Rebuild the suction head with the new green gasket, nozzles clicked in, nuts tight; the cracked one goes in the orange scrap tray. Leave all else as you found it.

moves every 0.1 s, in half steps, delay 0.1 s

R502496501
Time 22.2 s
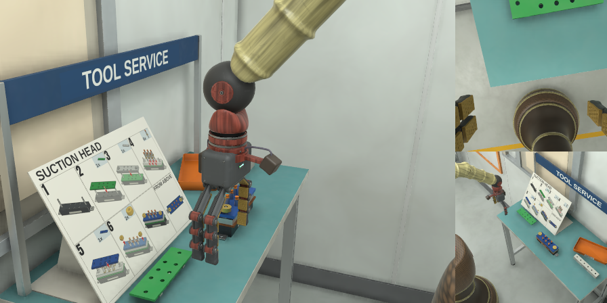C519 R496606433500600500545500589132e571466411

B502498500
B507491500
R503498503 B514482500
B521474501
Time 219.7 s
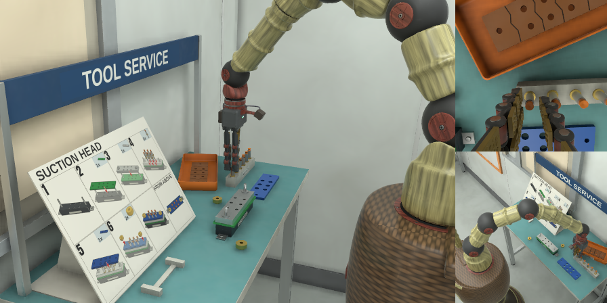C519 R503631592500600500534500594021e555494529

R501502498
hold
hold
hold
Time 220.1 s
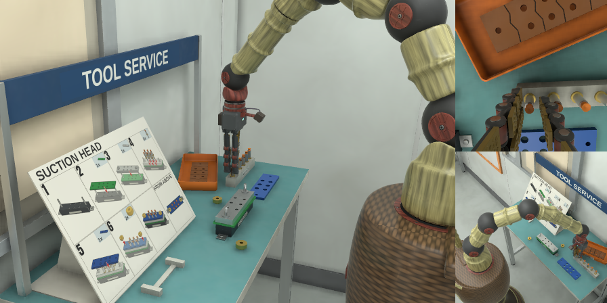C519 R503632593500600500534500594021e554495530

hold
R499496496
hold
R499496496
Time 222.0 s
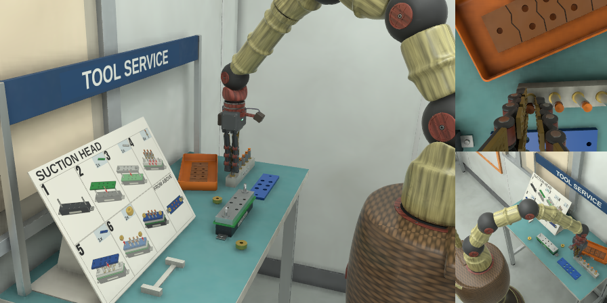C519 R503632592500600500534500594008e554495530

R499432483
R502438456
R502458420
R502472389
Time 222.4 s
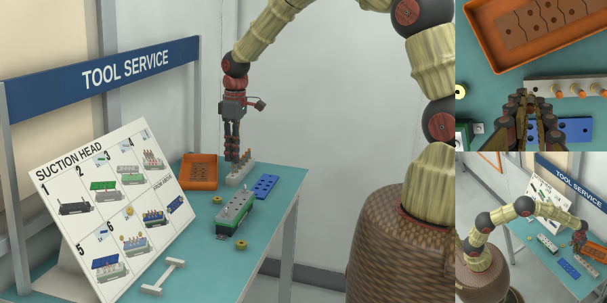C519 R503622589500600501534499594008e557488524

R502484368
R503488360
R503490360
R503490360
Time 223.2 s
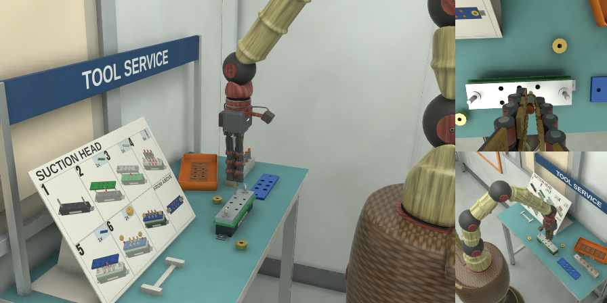C519 R504617535500600502534498594008e563471495

R501514458
R501508484
hold
R504496501
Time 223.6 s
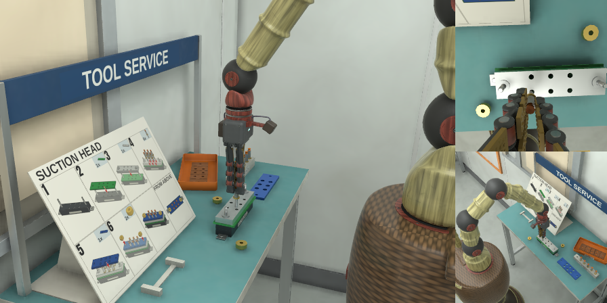C519 R504619524500600501534499594008e563470490

hold
hold
hold
R503498503
hold
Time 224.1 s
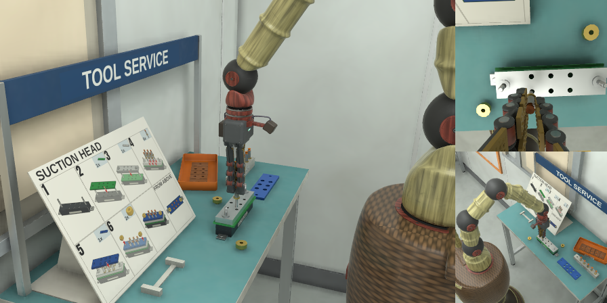C519 R504619524500600500534500594008e563470490

hold
R502496501
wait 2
R504500499
R504502499
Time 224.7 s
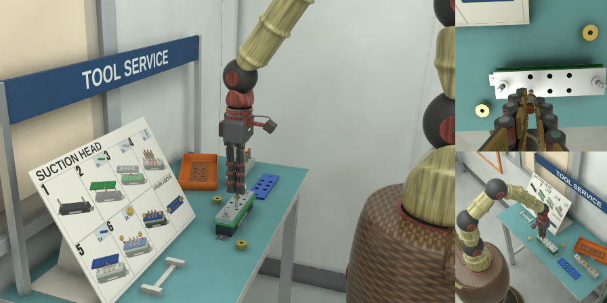C519 R504619525500600500534500594008e563470491

R504504499
R502506501
R502508501
R502508501
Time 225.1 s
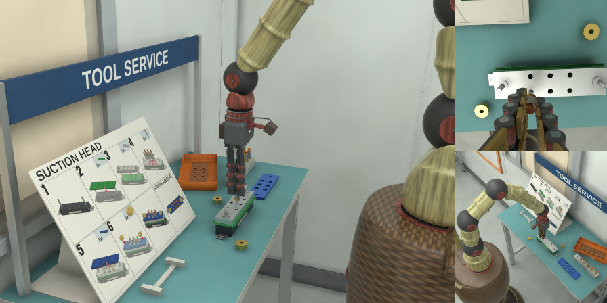C519 R504621525500600500534500594008e562471491

R503508499
R503508499
R502508501
R504510501
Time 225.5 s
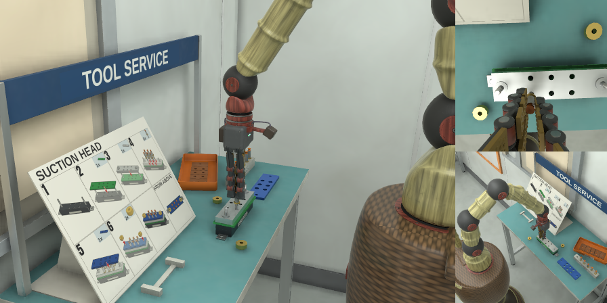C519 R504623525500600500534500594008e561472492

R504512501
R502512501
R503510499
R503512499
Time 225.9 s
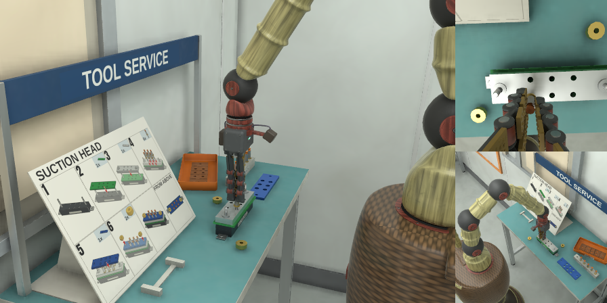C519 R504625525500600500534500594008e560473492

R504514499
R504518501
R504518501
R503514499
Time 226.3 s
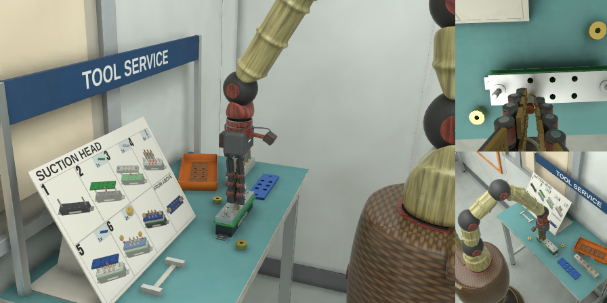C519 R504627525500600500534500594008e559474493

R503510499
hold
R503504499
R504500499
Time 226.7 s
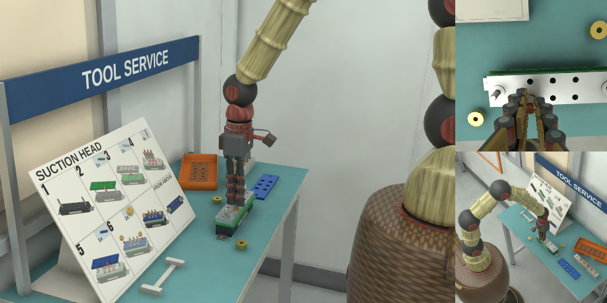C519 R504627525500600500534500594008e558475493

hold
R504498499
hold
hold
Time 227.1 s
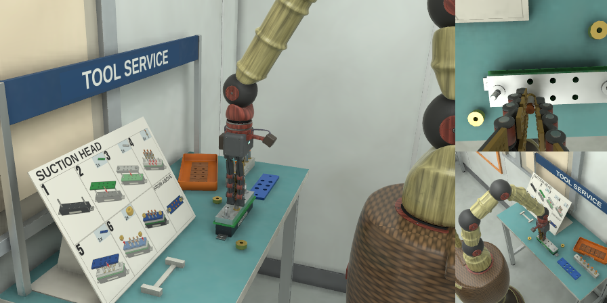C519 R504627525500600500534500594008e558474493

R503498499500500500512
hold
hold
hold
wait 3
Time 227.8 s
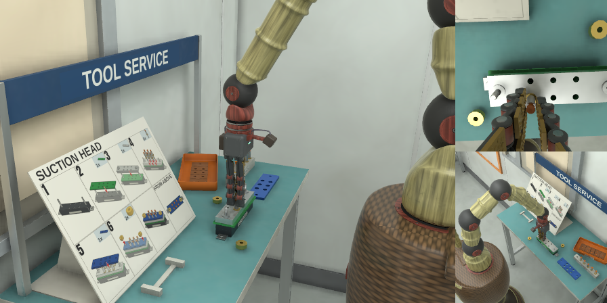C519 R504628524500600500534500594015e558474493

hold
R502488501
R502464501
R502444511
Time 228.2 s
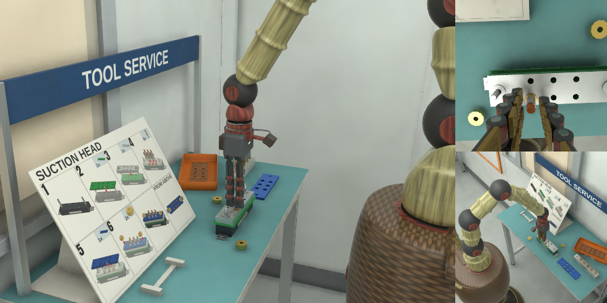C519 R504627524500600500534500594021e559474493

R504444539
R505462573
R505486611
R504502637
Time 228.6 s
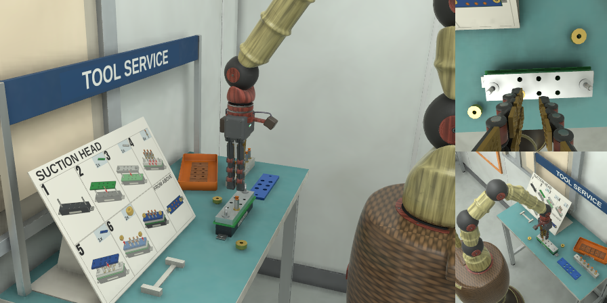C519 R504617532500600500534500594021e563470494

R505506647
R506506645
R506506644502500501500
R506506644
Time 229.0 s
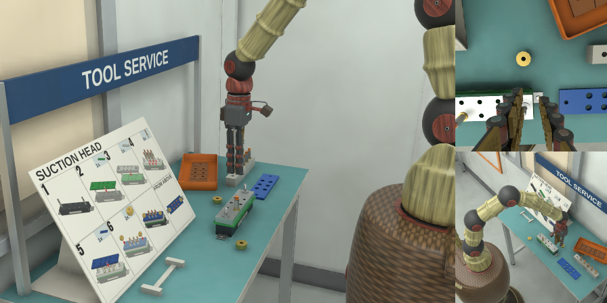C519 R505619561500600499534501594021e560477509

R506508645
R505514635
R503528609
R503536573
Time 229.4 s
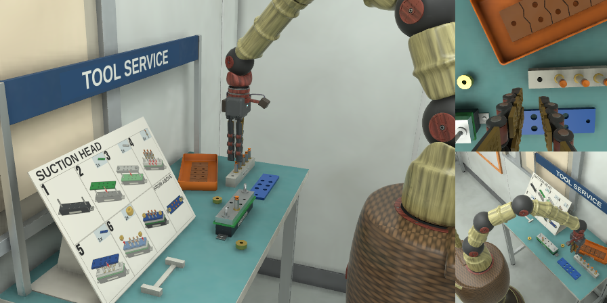C519 R506621591500600498534501594021e558488526

R502540530
R500532506
R500526494
R499516497
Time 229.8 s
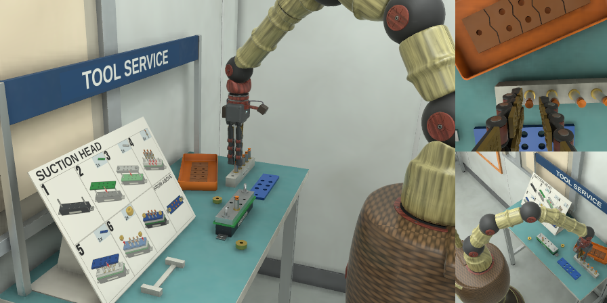C519 R506629601500600499534501594021e556496534

R501508498
hold
hold
hold
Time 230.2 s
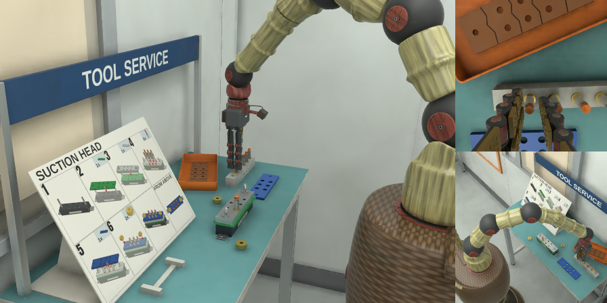C519 R506632601500600500534500594021e556498534

hold
hold
R500496494
hold
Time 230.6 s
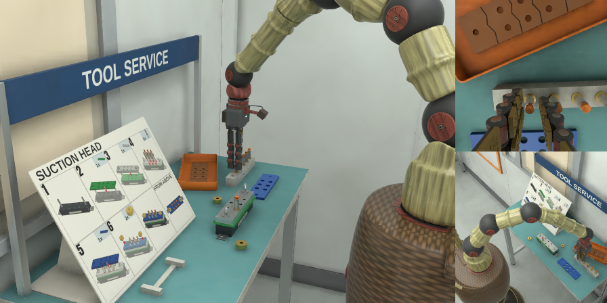C519 R506632601500600500534500594021e556498534

hold
hold
R501496498500500500479
hold
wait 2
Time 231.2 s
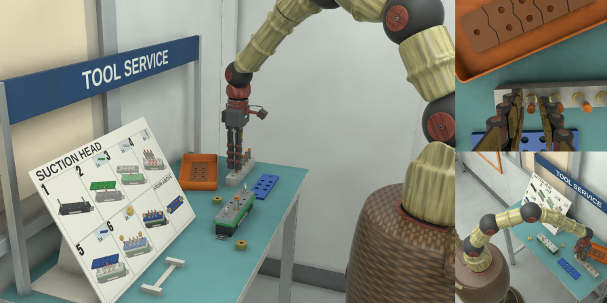C519 R505632600500600500534500594021e556498534

hold
hold
hold
hold
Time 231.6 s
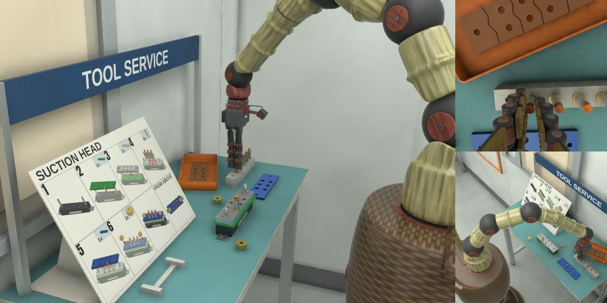C519 R505632600500600500534500594010e556498534

hold
hold
R501484496
R501456496
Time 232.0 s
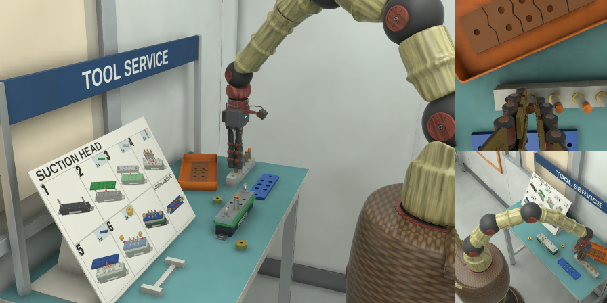C519 R506632600500600500534500594009e556498534

R499434485
R496434456
R491452419
R488470384
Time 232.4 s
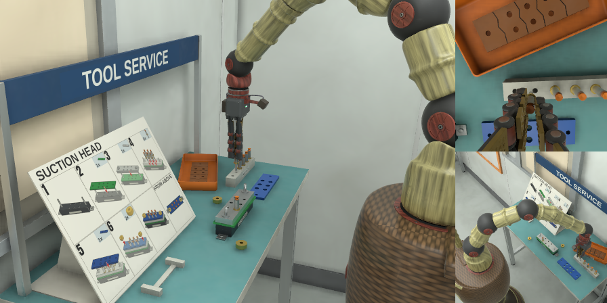C519 R505622597500600500534500594008e558490529

R486484360
R485488351
R485488351
R485490351
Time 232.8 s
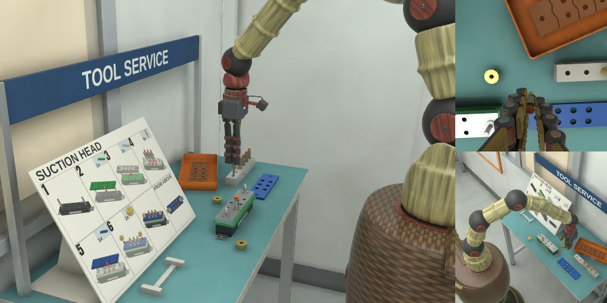C519 R502618570500600501534499594008e559480513

R484492353
R485492358
R488496373
R493508407
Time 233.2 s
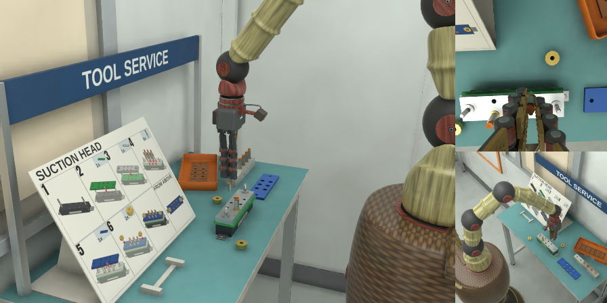C519 R499617540500600501534499594008e560473498

R497514446
R498508480
R501502496
hold
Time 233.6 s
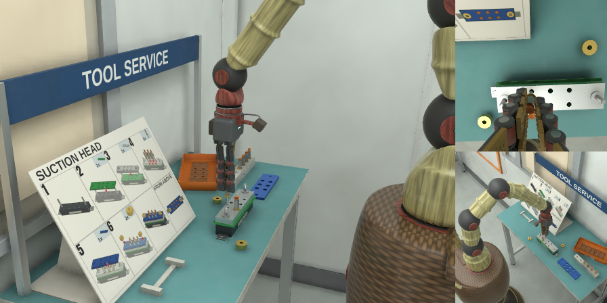C519 R498619527500600500534500594008e559472492

hold
hold
hold
R503498503
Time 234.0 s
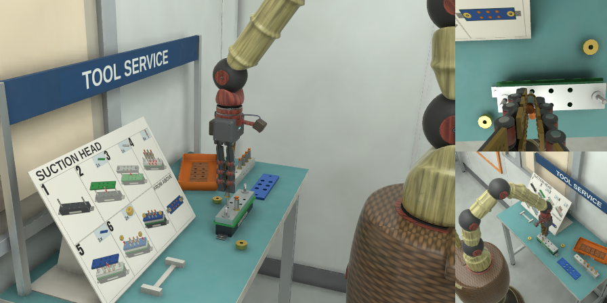C519 R498619526500600500534500594008e559472492

hold
hold
R502496501
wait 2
R502498501
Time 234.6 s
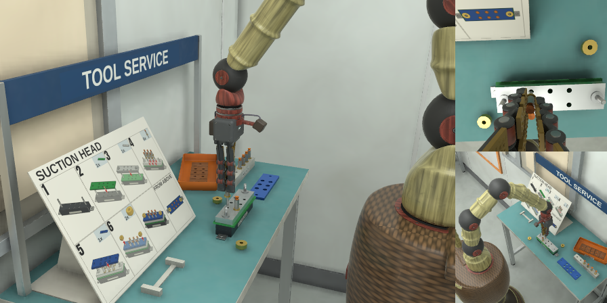C519 R498619527500600500534500594008e559472492

R502500501
R504504501
R504508501
R502508501
R503508499
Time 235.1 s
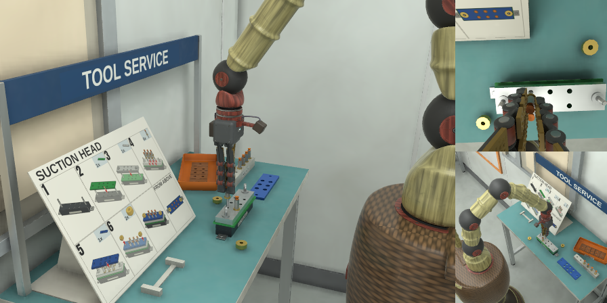C519 R498620527500600500534500594008e559473493

R503508499
R503508499
R502508501
R502508501
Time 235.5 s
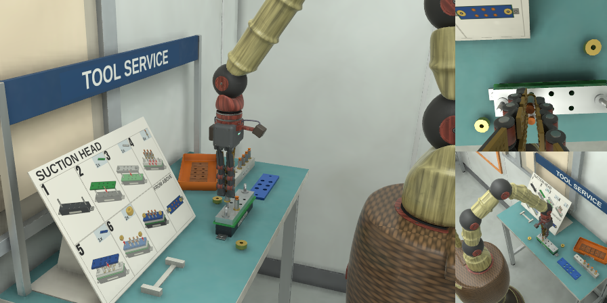C519 R498623527500600500534500594008e557474493

R504510501
R502514501
R502512501
R502510501
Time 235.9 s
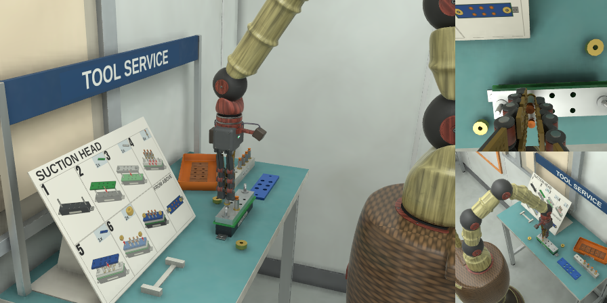C519 R498625527500600500534500594008e556475494

R504514501
R504518501
R504522501
R502520501
